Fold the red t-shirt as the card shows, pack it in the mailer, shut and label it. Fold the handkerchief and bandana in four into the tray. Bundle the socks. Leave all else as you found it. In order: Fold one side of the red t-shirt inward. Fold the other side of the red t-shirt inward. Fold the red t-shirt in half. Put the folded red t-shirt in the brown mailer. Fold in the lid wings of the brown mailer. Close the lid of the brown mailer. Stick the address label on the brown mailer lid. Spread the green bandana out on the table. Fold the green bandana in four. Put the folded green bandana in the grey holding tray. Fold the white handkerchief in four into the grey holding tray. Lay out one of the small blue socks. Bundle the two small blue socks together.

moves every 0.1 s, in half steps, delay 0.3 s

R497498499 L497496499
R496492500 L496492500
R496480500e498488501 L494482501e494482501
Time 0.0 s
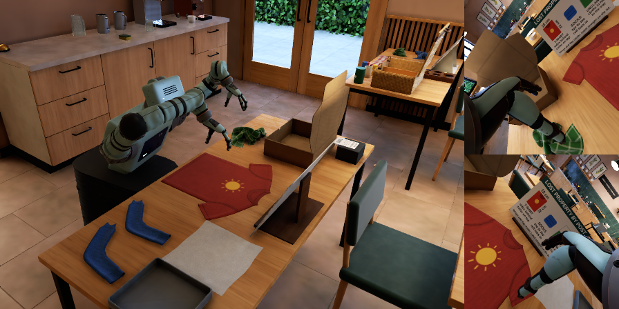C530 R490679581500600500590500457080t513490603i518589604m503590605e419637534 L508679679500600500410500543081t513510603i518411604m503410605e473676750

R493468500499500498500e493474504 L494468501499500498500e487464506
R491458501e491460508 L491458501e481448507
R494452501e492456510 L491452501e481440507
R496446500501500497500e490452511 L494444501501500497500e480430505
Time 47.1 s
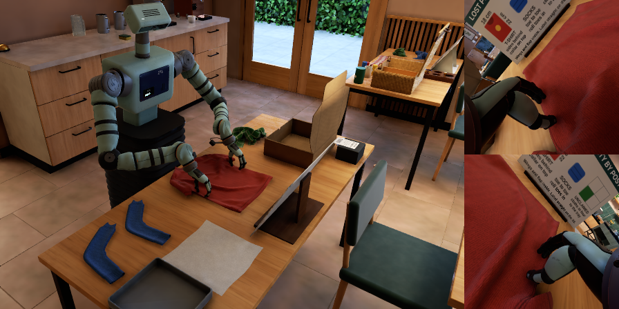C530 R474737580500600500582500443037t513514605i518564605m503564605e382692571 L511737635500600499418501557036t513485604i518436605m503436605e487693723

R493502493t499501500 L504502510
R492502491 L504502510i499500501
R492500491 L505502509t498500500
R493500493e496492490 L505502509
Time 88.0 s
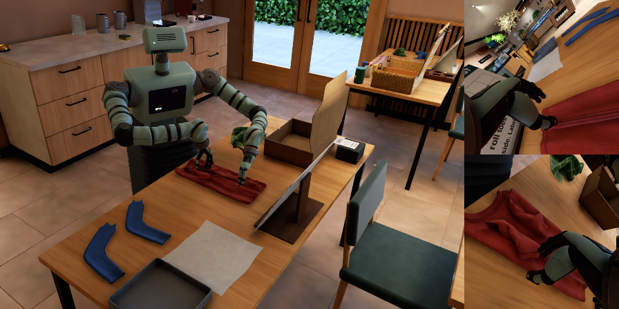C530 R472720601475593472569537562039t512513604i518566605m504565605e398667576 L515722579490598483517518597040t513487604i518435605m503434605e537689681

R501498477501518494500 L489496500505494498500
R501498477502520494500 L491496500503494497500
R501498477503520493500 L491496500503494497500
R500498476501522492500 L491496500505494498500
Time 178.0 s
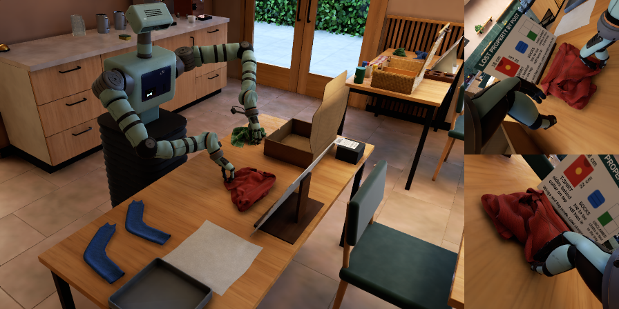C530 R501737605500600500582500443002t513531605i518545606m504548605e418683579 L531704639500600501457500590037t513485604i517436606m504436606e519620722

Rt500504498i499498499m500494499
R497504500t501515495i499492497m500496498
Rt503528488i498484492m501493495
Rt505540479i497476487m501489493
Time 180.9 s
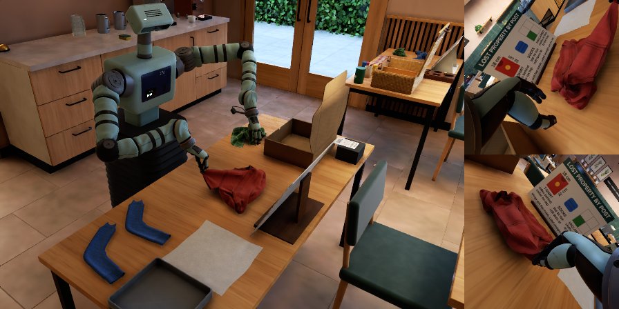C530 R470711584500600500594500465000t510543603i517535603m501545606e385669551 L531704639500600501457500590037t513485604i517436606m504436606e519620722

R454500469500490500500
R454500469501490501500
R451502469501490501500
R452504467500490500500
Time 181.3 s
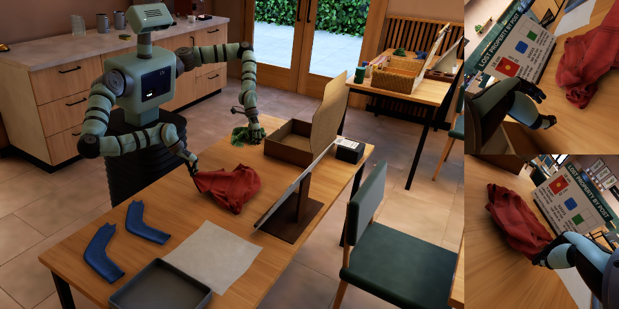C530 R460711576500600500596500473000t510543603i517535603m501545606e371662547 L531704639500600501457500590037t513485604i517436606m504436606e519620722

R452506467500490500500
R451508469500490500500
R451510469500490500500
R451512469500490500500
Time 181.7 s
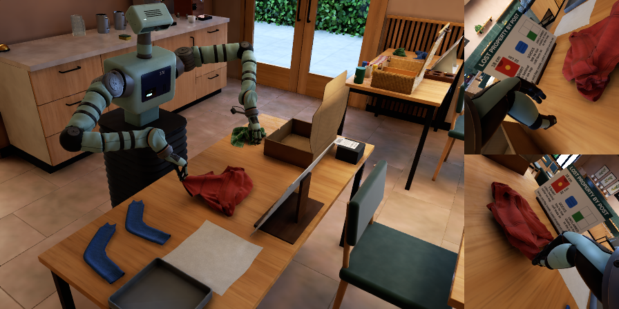C530 R449713569500600500598500481000t510543603i517535603m501545606e358654546 L531704639500600501457500590037t513485604i517436606m504436606e519620722

R453514472500490500500
R458514473499492501500
R466512480500494500500
R477510486500496500500
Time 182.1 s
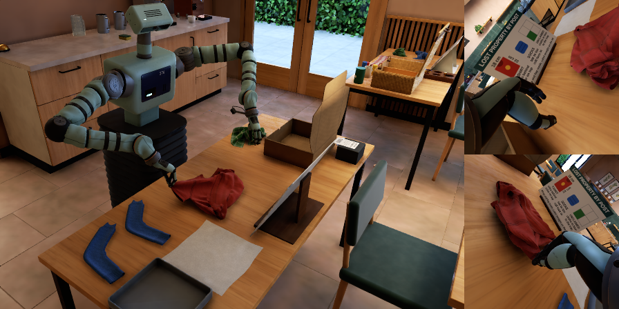C530 R437716561500600500599500489000t510543603i517535603m501545606e349645546 L531704639500600501457500590037t513485604i517436606m504436606e519620722

R486504494
R494500500t507529482
hold
hold
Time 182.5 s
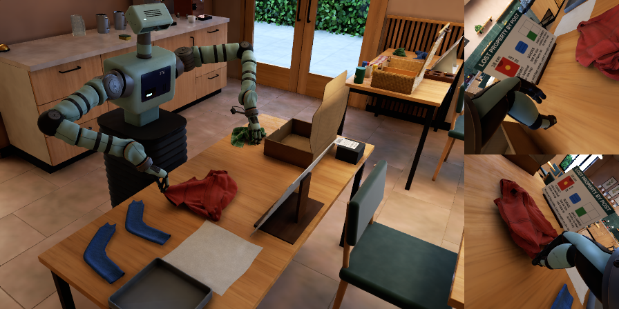C530 R433718558500600500600500492000t510544603i517534602m501545606e345641547 L531704638500600501457499590037t513485604i517436606m504436606e519620722

hold
hold
hold
R501498504
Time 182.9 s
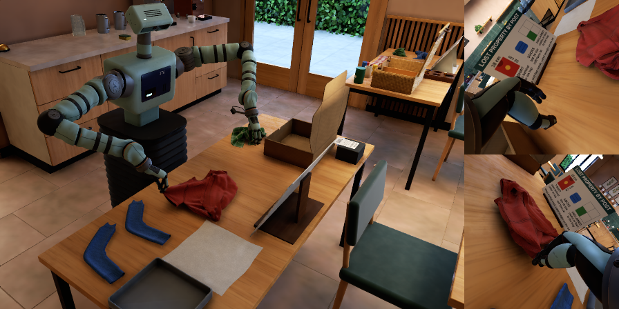C530 R433718558500600500600500492000t511546602i517535603m501544605e345641547 L531704638500600501457499590037t513485604i517436606m504436606e519620722

hold
R500496503500498500500
hold
R499498501500500500500
hold
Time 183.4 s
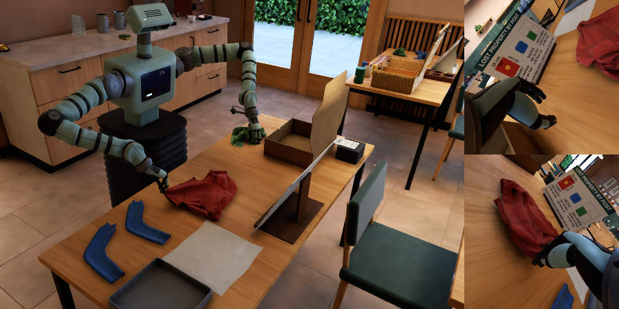C530 R433719559500600500600500492000t511547601i517535603m501544605e345641547 L531704638500600501457499590037t513485604i517436606m504436606e519620722

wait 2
Rt506524484
hold
R499500501 L496500501500502500500
R499504501 L490502498500504500500
R497510503 L482504495500510500500
R496516501 L475506490499514501500
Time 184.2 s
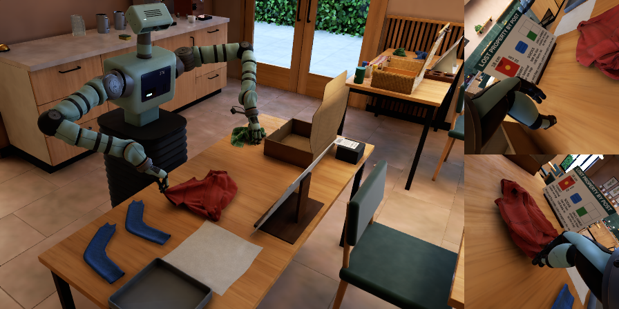C530 R433719559500600500600500492000t511548601i517535603m501544606e345642547 L531704638500600501457499590037t513485604i517436606m504436606e519620722

R497522500 L472510487499516501500
R497524500 L470512487499520499500
R496524498 L467512484500522500500
R497524500 L467510484500520500500
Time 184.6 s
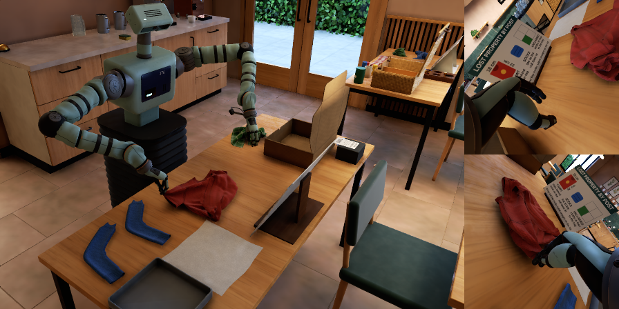C530 R433722559500600500600500492000t511548601i517535603m501544606e346645548 L526706636500600500465500594037t513485604i517436606m504436606e519621719

R497526500 L467510484500520500500e501500475
R496526501 L465512485499520501500e500498470
R496524501 L468512485499520501500
R496520501 L472510487500518500500
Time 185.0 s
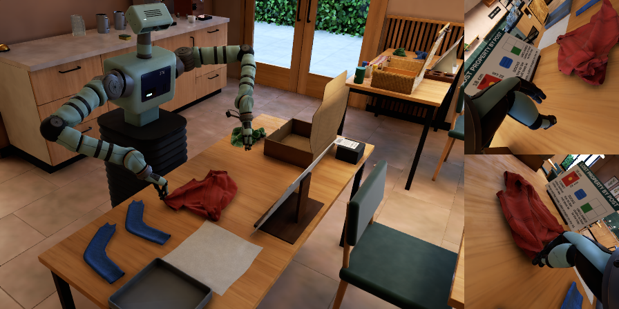C530 R433729558500600500600500492000t511548601i517535603m501544606e346649548 L519709633500600500480500598037t513485604i517436606m504436606e520622715

R497516500 L478508490500514500500
R499512501 L482504495500510500500
R499506501 L487502498500506500500
hold
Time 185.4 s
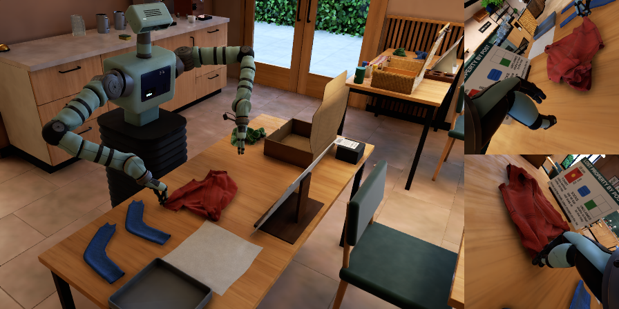C530 R432734558500600500600500492000t511548601i517535603m501544606e346653549 L513712629500600500495500600037t513485604i517436606m504436606e519622709

hold
hold
hold
hold
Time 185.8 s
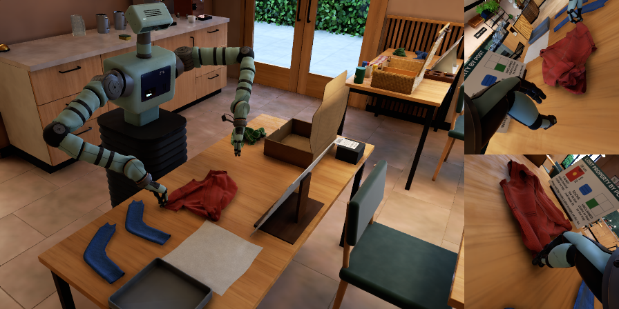C530 R432736558500600500600500492000t511548601i517535603m501544606e346654550 L511713628500600500499500600037t513485604i517436606m504436606e519622708

L500498503
L501498504
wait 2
Li500501500m500501500
Rt505518488i498488492m503491494 L494500500499504501500t500495500i500506500m500506500
Rt503497499i500505500m502502498 L490504498499506501500
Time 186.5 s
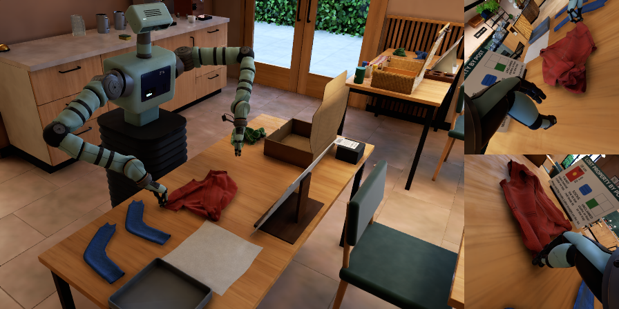C530 R432736558500600500600500492000t511548601i517535603m501544606e346654550 L511713629500600500499500600036t513485604i517436606m504436606e519622708

Rt502478503i501524504m501516500 L488506495500508500500
Rt500467504i501524503m501514499 L483510493499512499500i500503499m500502499
Rt501462505i501525504m501518501 L481512490499514499500t501491498i500507498m500504498
Rt504459505m502516500 L481514490500516500500t500499500i500501500m500501500
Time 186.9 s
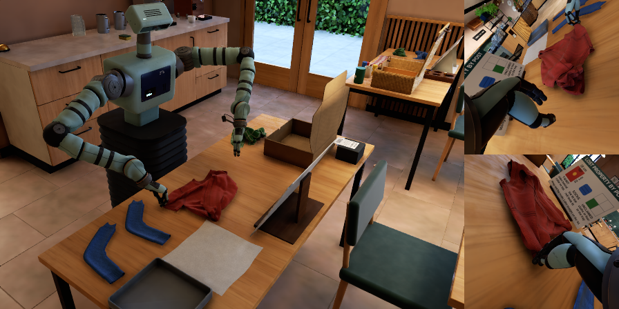C530 R432736558500600500600500492000t512548599i517537601m503546604e346654550 L510714628499600500503500600027t513481604i517442606m504441606e519622706

Rt502486501i499510501m500507501 L478514490500516500500t500495499i500503500m500502500
Rt500499500i499504500m500501500 L478514490500514500500t499503501i500496501m500498501
Rt499506500 L479512492500514500500
Rm500498500 L483510493500512500500
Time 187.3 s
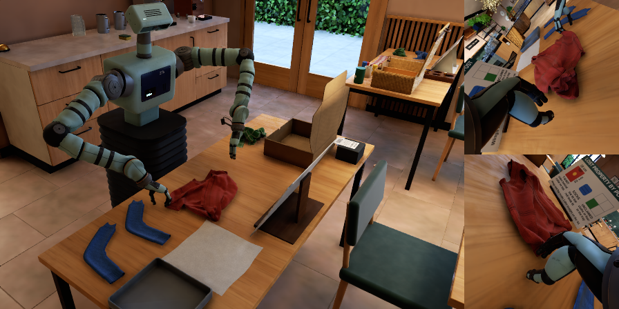C530 R432736558500600500600500492042t514509604i518562606m504567605e346654550 L506718625500600500515500599020t513477604i517445605m504443605e518623699

L486508496500510500500
R500496503 L489506497500508500500
R500488503 L490504498500506500500
R500480503 L492506500500508500500
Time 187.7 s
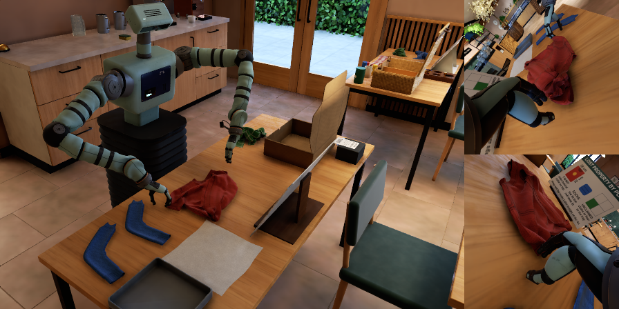C530 R432736558500600500600500492037t513515604i517563605m504564605e346654550 L502721623500600500524500597024t513479604i517442605m504442605e517622693

R500474503 L489510499500510500500
R501470504 L487510498500510500500
R502470506 L490508498499508499500
R504474507500502500500 L492506500
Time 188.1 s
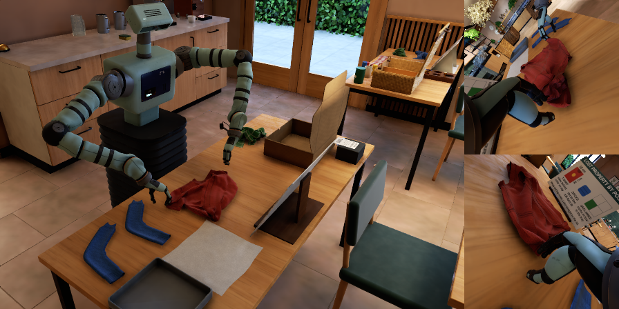C530 R432733558500600500600500492036t513515604i517564605m504564605e346652549 L500723622499600500530500595024t513479605i517442605m504442605e515621688

R508480512500506500500 L493504501
R512482519500510500500 L496504501
R516484524500516500500 L496502501
R520486525500522500500 L496500501
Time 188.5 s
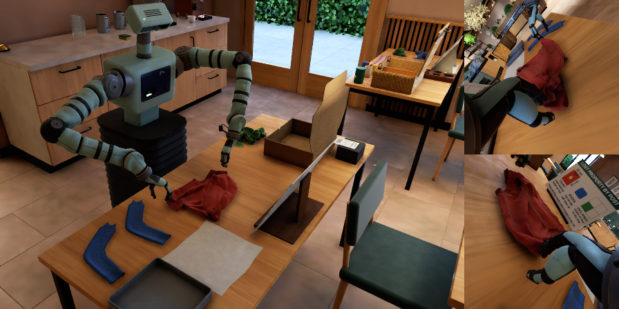C530 R433728559500600500600500490036t513515604i517564605m504564605e346649549 L498725621500600500534500594024t513479605i517442605m504442605e515623686

R522488531500526500500 L496500501
R526490536497528500500e526554509
R529490536497530500500 L497500503
R528492534500530500500
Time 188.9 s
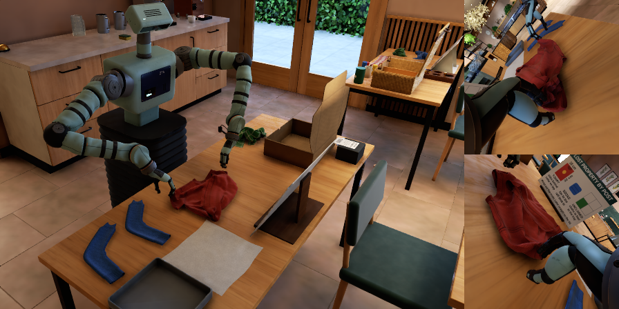C530 R437725564500600501597501474036t513515604i517564605m504564605e347657550 L498726621500600500533500594024t513479605i517442605m504442605e515625686

R521494530500524500500
R514496522499516499500
R508496512499510499500
hold
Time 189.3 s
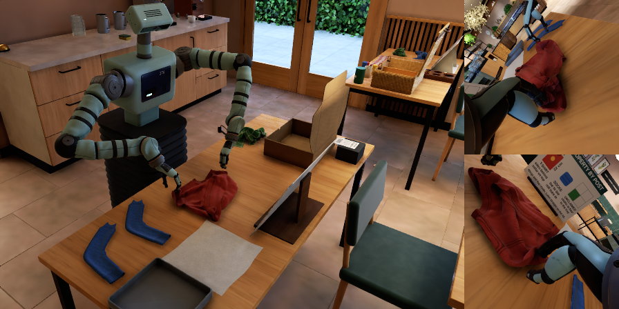C530 R443724571500600500589501454036t513515604i517564605m504564605e354669553 L497726621500600500533500594024t513479605i517442605m504442605e515625687

hold
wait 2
Ri500514500
Ri500511501
Ri500509500
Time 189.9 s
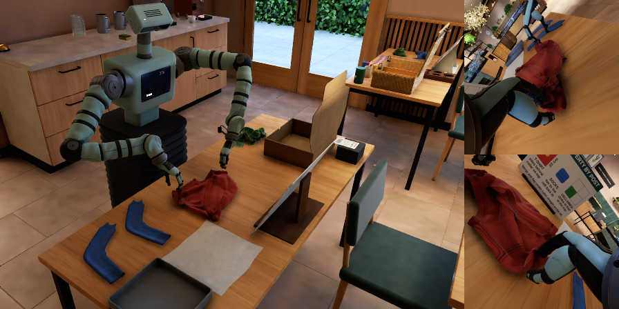C530 R444724572500600500587500450036t513515604i517564605m504564605e355672554 L497726621500600500533500594024t513479605i517442605m504442605e515625687

Ri500506500
Ri500506500
hold
Ri500505500
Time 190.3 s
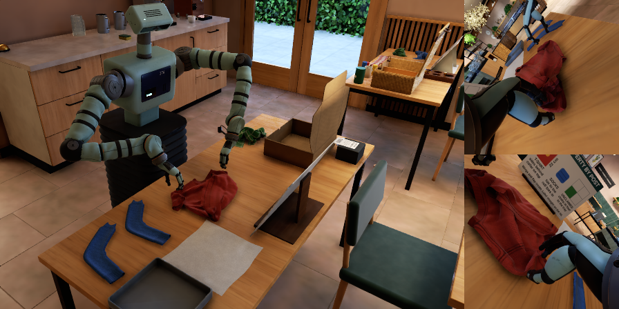C530 R444724572500600500587500450042t513515604i517575606m504564605e355672554 L497726621500600500533500594024t513479605i517442605m504442605e515625687

Ri500505499
Ri500506498
Ri500505498
hold
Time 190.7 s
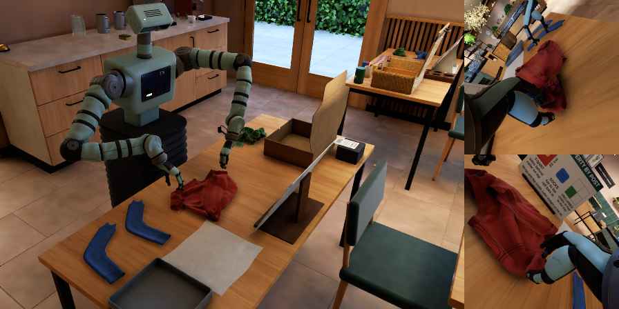C530 R444724572500600500587500450046t513515604i518583606m504564605e355672554 L497726621500600500533500594024t513479605i517442605m504442605e515625687

hold
R501500507t500502500i500497500m500498500 L499498501
R502504514500504500500i500491500 L499500501
R503508519499506501500i500491500 L499502501
R503510521499506501500 L499504501
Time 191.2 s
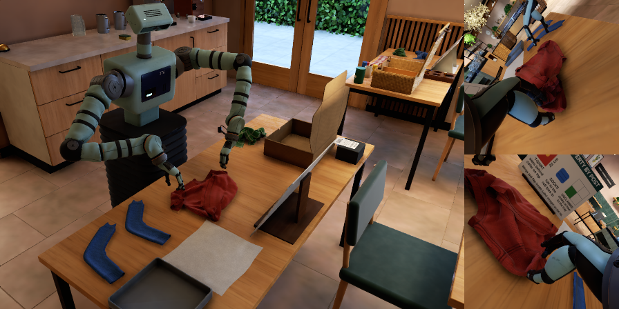C530 R444724573500600500587500450047t513515604i517585605m504564605e356672555 L497726621500600500533500594024t513479605i517442605m504442605e515625687

R504514523500508500500i500493499 L497508503
R504516523500506500500i500491499 L497510503
R502518517500504500500i500490500 L499512501
R501520513500504500500t500502500i501500500m500499500 L499514501501502501500
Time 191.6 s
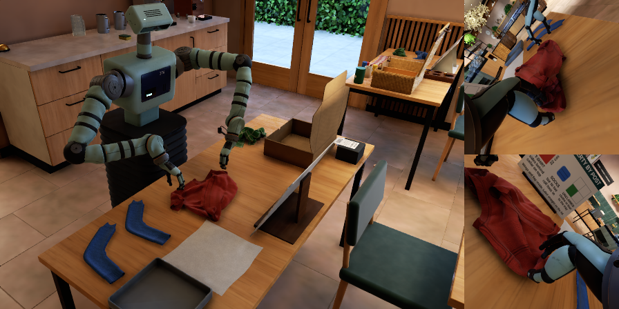C530 R445727576500600500585500447039t513517604i517575606m504562605e358678558 L497728621500600500533500594024t513479605i517442605m504442605e515627686

R501522507t501511498i500497500m500496499 L497518503
R500522503t500499500i500496500m499500500 L499518501
R499522501t500504499i500493499m500498499 L499520501
R499518501t500494501i500497500m500502501 L499520501
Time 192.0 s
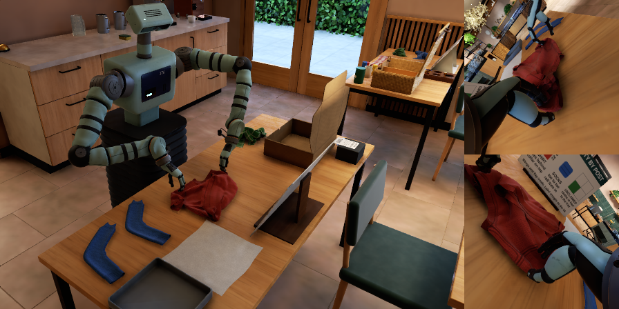C530 R446732580499600500583500444034t513518604i518567606m504562605e359683561 L497731621499600500534500594024t512479605i517442605m504442605e515629684

R499514501 L497518503
R499510501t500496501 L500512503
R499504501m500501500
hold
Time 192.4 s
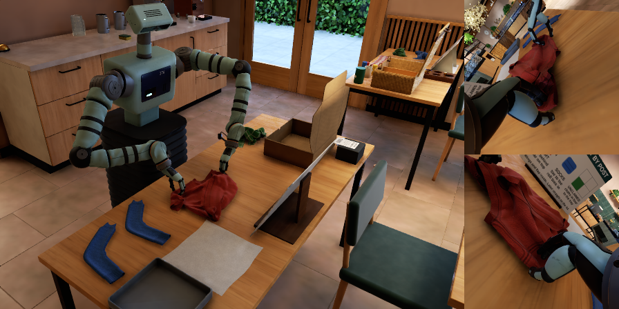C530 R446737580499600500583500444029t513520604i518562605m504561605e359684563 L497737621499600500534500594024t513479605i517442605m504442605e514634684

Lm499500500
Rm500501500 L499502501
hold
hold
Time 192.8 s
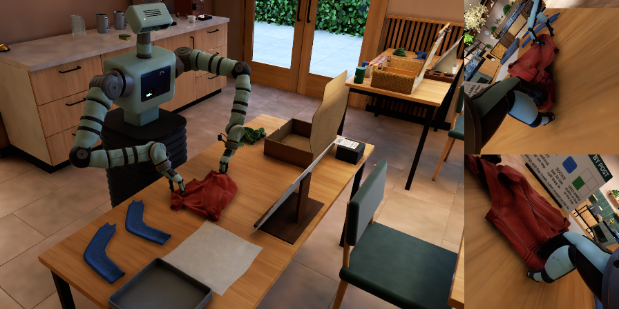C530 R446738580500600500583500444032t513517605i518562605m504561605e359684563 L497737620499600500534500594024t512479605i517442605m503442605e514634684

Rt500504500i500497500m500498501 Lt500497500i500502500m500502500
R501502501t500506500i500495500m500496501 Lt500494500i500504500m500505500
R503502500t500506500m500496500 L499502501
Rt500506500i500495500m500495500 Lt500495500i500504500m500505500
R500502500t500505500i500495500m500495500 L499502501t500495500i500504500m500505500
R500502500t500505500i500495500 Lt500495500i500504500m500505500
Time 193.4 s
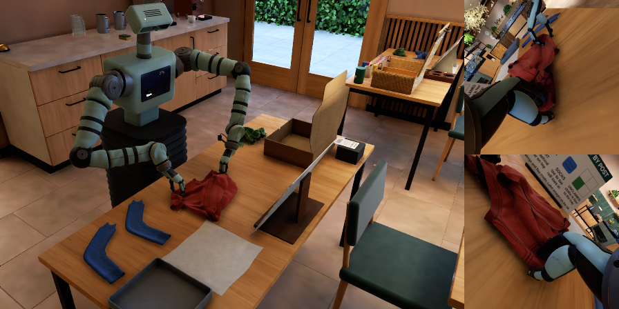C530 R447738579500600500583500444023t513522605i518558605m504558605e359684563 L497737620499600500534500594016t513474605i517445605m503447605e514635684

R500502500t500505500i500495500m500495500 Lt500495500i500504500m500505500
R501504501t500505500i500494500m500495500 L499502501t500495500i500505500m500505500
R501502501t500505500i500494500m500495500 Lt500495500i500505500m500505500
R500502500t500506500i500494500m500495500 Lt500495500i500505500m500505500
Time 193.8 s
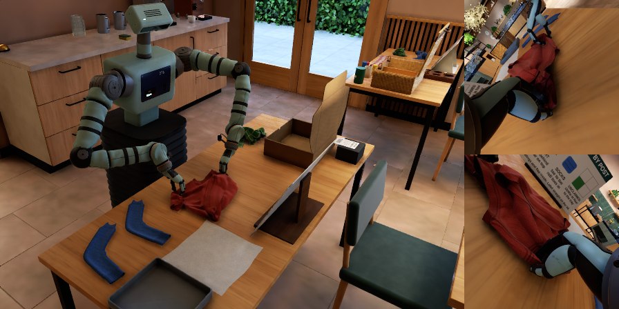C530 R447738579500600500583500444012t513528605i518553606m504552605e359684562 L497737620499600500534500594006t513469605i517450605m503452605e514635683

R501502499t499506500i500494500m500495500 L500502503t500494500i500505500m501505500
Rt499506500i500494500m500495500 Lt500493499i500506500m501506500
Rt500507499i500493499m500495500 L500504503i500507499m500507499
Ri500498499m500494500 Lt500488497i500508498m500505498
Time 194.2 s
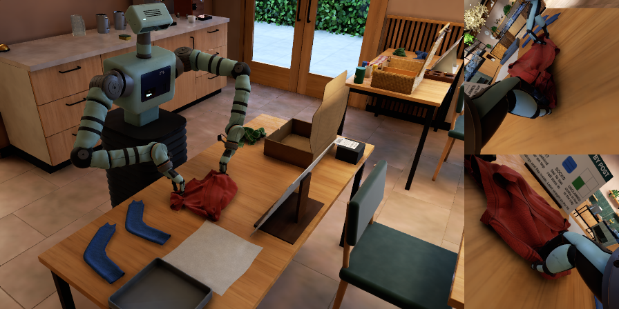C530 R448737578500600500583500444002t513533605i518548606m504547605e360684562 L497737619499600500534500594000t513467606i517453606m503455606e514634683

Rt500505498i500497499m500497499 Lt502473489i499517493m501509495
Rt501519493i499487495m500495496 Lt505460479i497524487m502513492
Rt503532485i498478490m501491494 Lt506457476i498526486m501514492
Rt505540477i497473486m501487493 L500502503m501514492
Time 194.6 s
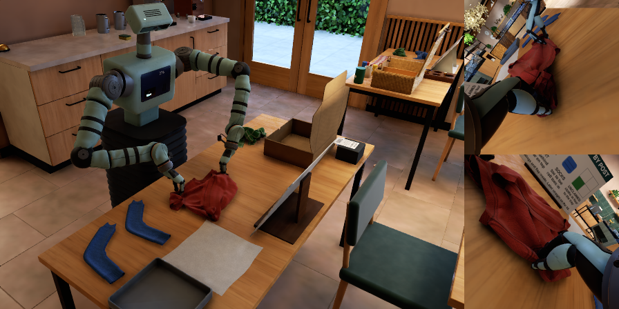C530 R448737578500600500583500444001t513532606i518547606m503545606e360684562 L497737619499600500534500594000t513467606i517457606m503458606e514635683

Rm501487493
hold
R499502501
hold
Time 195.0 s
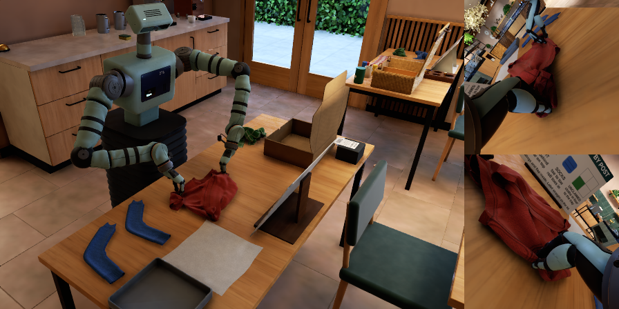C530 R448737578500600500583500444000t512534606i518544606m504545606e360684562 L497737619499600500534500594000t514466606i517459605m503461605e514634683

hold
R499492501 L500490506
R501480501 L502478509
R507464502 L506464510
R511452503 L511452512
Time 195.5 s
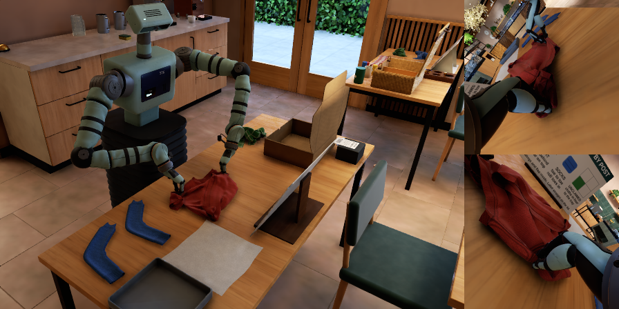C530 R448737579500600500583500444000t511534605i518544606m502544605e360684562 L497737620499600500534500594000t514466606i517459605m503462605e514634683

R512444505 L510446515
R514440501 L512442516
R517440501e529486485 L515442516i497522487m501508495
R520442501 L516442515500500500500
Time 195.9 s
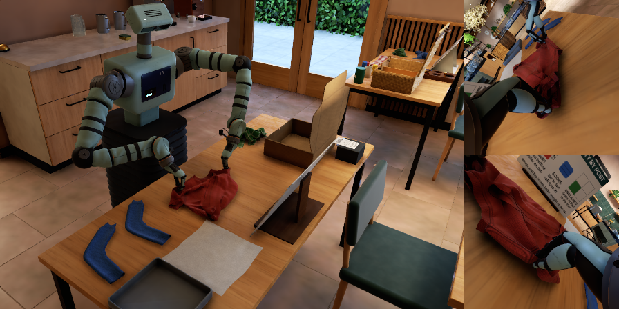C530 R450728579500600500583500444000t511535605i518544606m502544605e362683561 L499727622500600500534500594000t512463605i517460605m504464603e515624685

R521444500499500499500 L518444514m501509494
R523444498 L519446515500500497500
R527446497497500497500 L522446515499502496500
R531446496496500496500 L525448516496504496500t508469480m501511493
